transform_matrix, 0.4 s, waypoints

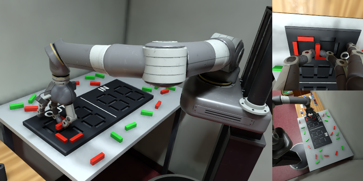R 584 221 859, 2 -1 -100, 94 -34 2, 10, tips 0 -18 175, 30 99 175, 0 15 177, -30 98 175. Camera 154 883 1439, 20 -86 -48, -95 -28 11
matrix: 0.339 0.941 0.018 0.584 0.941 -0.338 -0.007 0.221 -0.001 0.019 -1.000 0.859; gripper: 0.010; thumb: 0.000 -0.018 0.175; index: 0.030 0.099 0.175; middle: 0.000 0.015 0.177; ring: -0.030 0.098 0.175

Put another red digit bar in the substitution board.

matrix: 0.339 0.940 0.043 0.582 0.941 -0.338 -0.014 0.223 0.001 0.045 -0.999 0.849; gripper: 0.000; thumb: 0.000 -0.008 0.171; middle: 0.000 -0.001 0.170; ring: -0.030 0.099 0.175
